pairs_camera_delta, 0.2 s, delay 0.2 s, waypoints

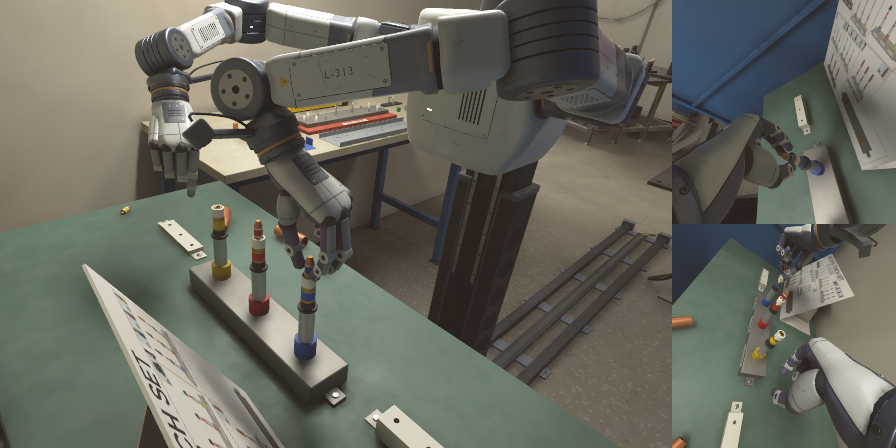R -252 -68 777, -8 87 48, 36 47 -80, 12, tips 15 28 124, 15 66 126, 7 43 74, -10 41 66, -22 39 59. L -33 50 568, -7 87 48, -85 -30 43, 15, tips 15 -32 124, 24 -62 125, 6 -62 125, -10 -41 66, -22 -39 59. Base. Camera 502, 7 -88 -48

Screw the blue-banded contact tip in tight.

R: position x=+0 y=+0 z=+0 grip=+1 thumb thumb_x=+0 thumb_y=+0 thumb_z=+0 index index_x=+1 index_y=+1 index_z=+0 middle middle_x=+0 middle_y=+0 middle_z=+0 little little_x=+0 little_y=+0 little_z=+0 | L: position x=+0 y=+1 z=+0 rotation rx=+0.0 ry=+0.1 rz=+0.1 grip=-1 thumb thumb_x=+0 thumb_y=-2 thumb_z=+0 index index_x=+0 index_y=+1 index_z=+0 middle middle_x=+0 middle_y=+2 middle_z=+0 ring ring_x=+0 ring_y=+0 ring_z=+0 little little_x=+0 little_y=+0 little_z=-1 | base forward=+0 left=-1 turn_left=+0.0
